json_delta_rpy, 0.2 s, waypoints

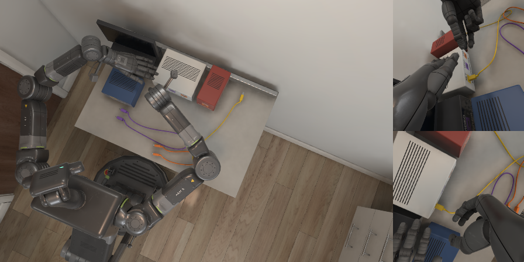R 536 -64 175, 23 73 -65, -6 -65 -75, 23, tips 15 28 124, 23 66 125, 6 66 125, -10 41 66, -21 39 60. L 577 56 156, 2 -5 -100, -24 97 -5, 28, tips 55 -104 75, 27 -141 100, 4 -153 102, -18 -145 97, -40 -123 85. Base. Camera 291 -361 1363, 14 6 -99, 39 -92 0

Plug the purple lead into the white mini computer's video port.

{"right": {"position": {"x": -32.3, "y": 23.7, "z": 10.0}, "rotation": {"roll": -7.7, "pitch": -5.1, "yaw": 4.2}, "thumb": {"thumb_x": 0.0, "thumb_y": 0.1, "thumb_z": -0.2}, "index": {"index_x": 0.0, "index_y": 0.1, "index_z": 0.0}, "middle": {"middle_x": 0.0, "middle_y": 0.8, "middle_z": 0.0}, "ring": {"ring_x": 0.0, "ring_y": -0.2, "ring_z": -0.7}, "little": {"little_x": 0.2, "little_y": -0.1, "little_z": 0.0}}, "left": {"position": {"x": -0.5, "y": 0.7, "z": 0.3}, "grip": 0.29, "thumb": {"thumb_x": 0.0, "thumb_y": 0.4, "thumb_z": 0.4}, "index": {"index_x": 0.2, "index_y": -1.9, "index_z": -2.4}, "middle": {"middle_x": 0.0, "middle_y": 0.0, "middle_z": -0.1}, "ring": {"ring_x": 0.1, "ring_y": 0.0, "ring_z": 0.1}}}
